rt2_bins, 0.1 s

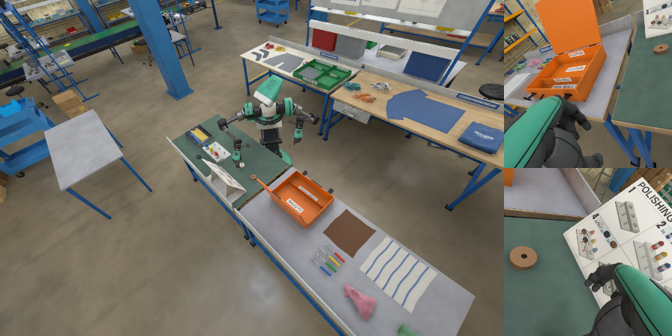R 579 -347 117, -1 0 -100, 96 -29 -1, 74, tips 15 2 124, 24 92 125, 7 91 125, -10 41 66, -21 39 59. L 450 203 183, 6 -19 -98, -98 19 -9, 23, tips 15 -21 124, 15 -73 125, 6 -43 74, -10 -40 66, -21 -39 60. Base. Camera 1903 -119 1656, -63 -6 -78, 5 99 -12

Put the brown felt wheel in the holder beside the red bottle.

0 135 135 127 127 128 130 57 128 128 128 128 128 128 128 128 128 128 128 128 128 128 128 128 128 128 128 128 128 196 128 128 128 128 128 128 128 128 128 128 128 128 128 128 128 128 128 128
